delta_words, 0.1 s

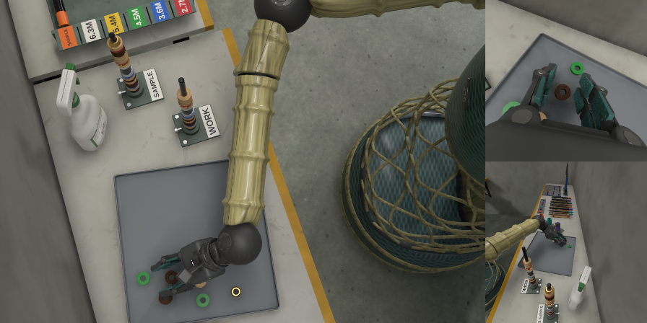R -129 1332 67, -66 71 -25, -35 1 94, 44. Camera 1371, 2 97 24, 100 -2 0

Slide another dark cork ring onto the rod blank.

R down 2 tipaway 0
